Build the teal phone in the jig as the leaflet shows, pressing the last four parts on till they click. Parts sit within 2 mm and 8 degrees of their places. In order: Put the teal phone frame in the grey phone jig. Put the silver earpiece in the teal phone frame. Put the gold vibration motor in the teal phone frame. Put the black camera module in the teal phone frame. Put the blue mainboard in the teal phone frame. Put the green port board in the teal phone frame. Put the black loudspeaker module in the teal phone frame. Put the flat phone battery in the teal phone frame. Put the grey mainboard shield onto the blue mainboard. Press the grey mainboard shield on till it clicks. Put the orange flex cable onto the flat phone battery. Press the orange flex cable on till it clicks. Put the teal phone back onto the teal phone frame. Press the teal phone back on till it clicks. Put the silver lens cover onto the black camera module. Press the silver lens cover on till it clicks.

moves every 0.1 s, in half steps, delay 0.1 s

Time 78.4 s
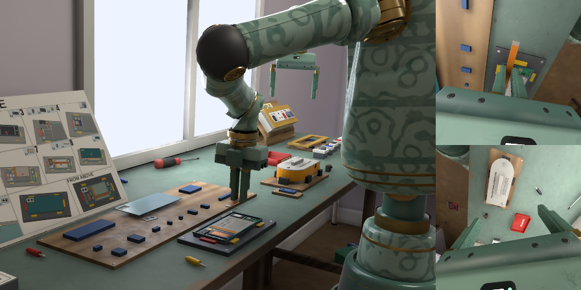C511 R561539643500600499400500503110e616462685 L519587539500600501587501450011e506502475

L502522415499502498500
L500520437
L500516459
L501508480
L500502494
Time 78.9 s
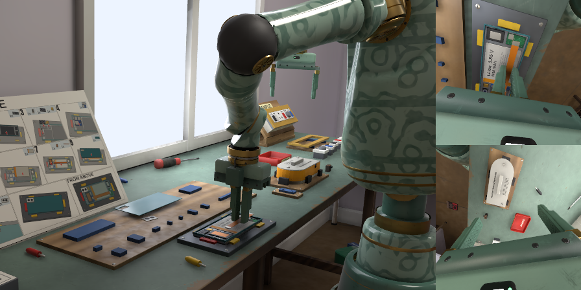C511 R561539643500600500400500503110e616462685 L519592520501600501586500449011e514498459

hold
hold
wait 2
L500504500
L500508500
L502508499
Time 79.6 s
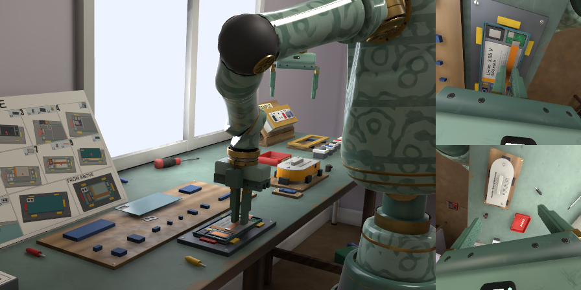C511 R561539643500600500400500503110e616462685 L519593519500600500586500449011e514498459

L502506499
L502504499
L500504500500500500504
hold
L502498499
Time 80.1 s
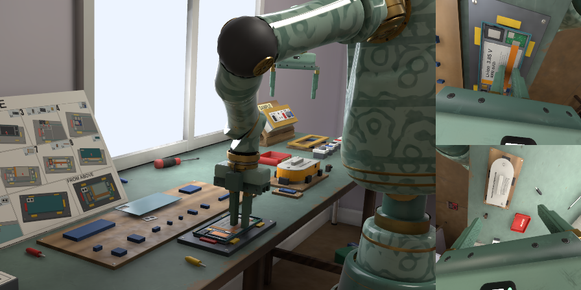C511 R561539643500600500400500503110e616462685 L519595519500600500586500449015e514499459

L502490499
L502484499
L500486500
L500494500
hold
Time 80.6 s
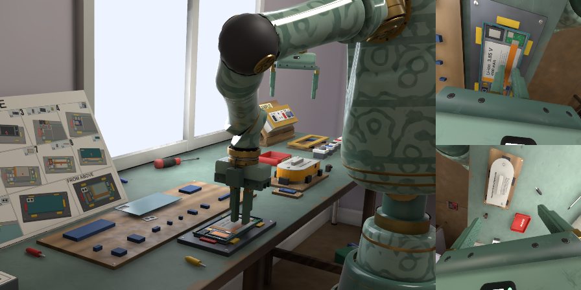C511 R561539643500600500400500503110e616462685 L519593519500600500586500449015e515498458

hold
hold
L500500500500500500485
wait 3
L503502501
L503510501498500501500
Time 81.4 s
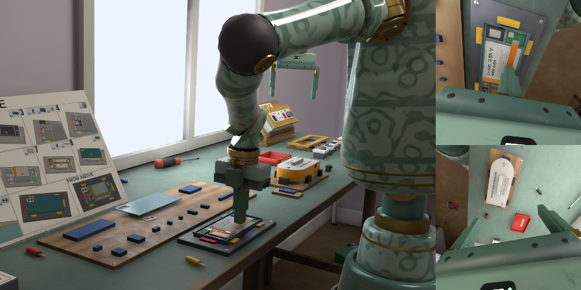C511 R561539643500600500400500503110e616462685 L519593519501600500586500449000e515498458

L501514502
L500512500
L502508499
L502512499
L502512499
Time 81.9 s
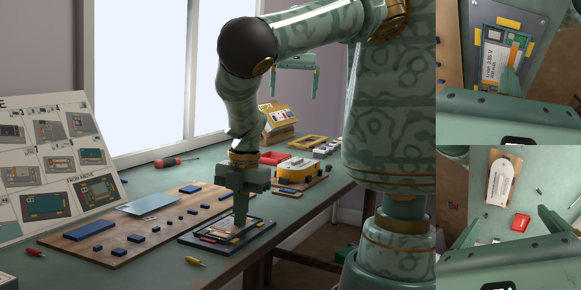C511 R561539643500600500400500503110e616462685 L519595519500600499586500449000e514499460

hold
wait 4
L502504499
L502494499
L502482499
L498472501500500500540
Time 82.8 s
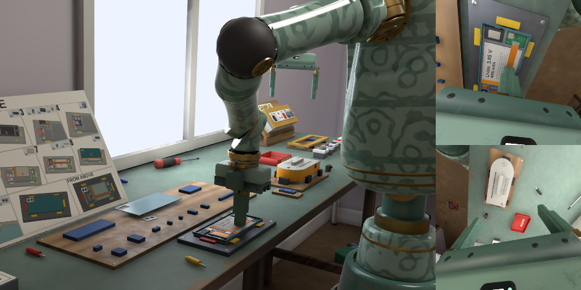C511 R561539643501600500400501503110e616462685 L519594519500600499586499449000e514499460

L481474512500502500540
L459482526500502500540
L436486539500500500540
L419484551500500500540
L412486554500500500512
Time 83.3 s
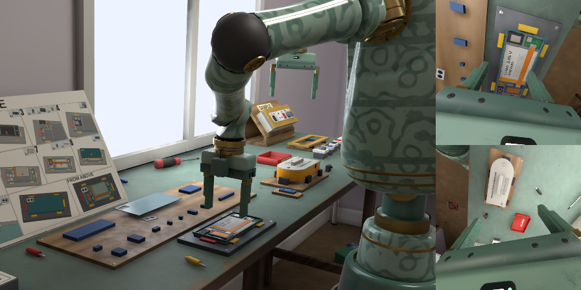C511 R561539643500600500400500503110e616462685 L509589525500600499586499448086e512498462

L411490556
L411494556501502502500
L412498554
L412502554
L414506553
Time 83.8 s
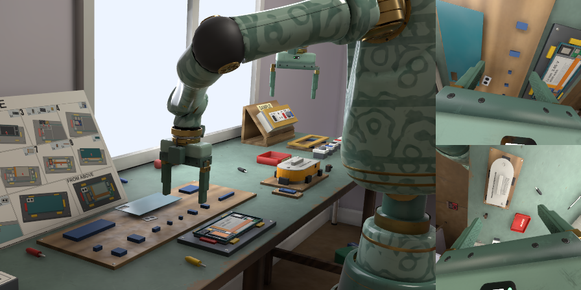C511 R561539643500600500400500503110e616462685 L486587540500600499585499448088e504499476

L421510550
L431512542
L449510529
L467508520
L484504509
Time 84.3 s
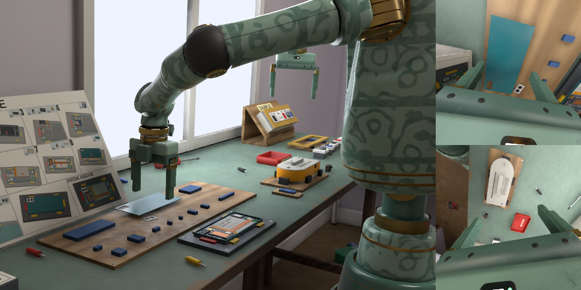C511 R561539643500600500400500503110e616462685 L468590551500600499585499448088e500502493

hold
L499500498
hold
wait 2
L502512499
L502522499
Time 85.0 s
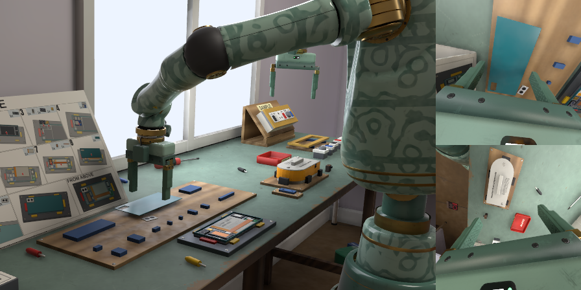C511 R561539643500600500400501503110e616462685 L467590551500600500585500448088e499503495

L503526501
L501520502
L500512500
L500504500
hold
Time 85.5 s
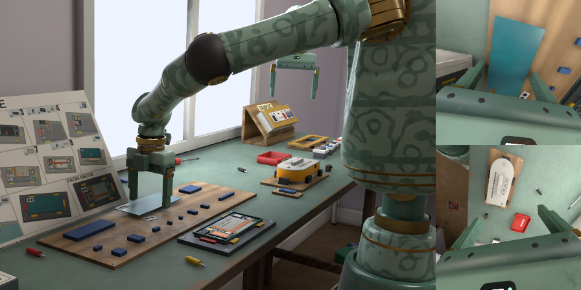C511 R561539643500600500400500503110e616462685 L467596552500600499585500448088e500506497

hold
L499500498500500500484
hold
hold
hold
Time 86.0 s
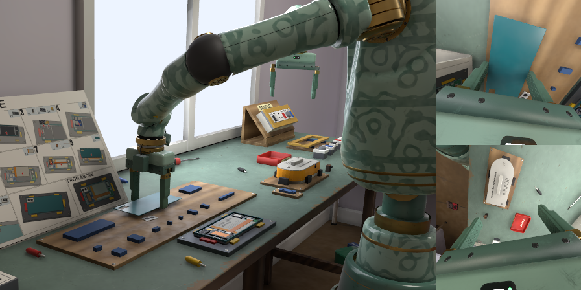C511 R561539643500600500400500503110e616462685 L467596551500600500585500448075e500506498

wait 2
L502486499
L506476498
L522470485
L545474468
L570474450
L589476437
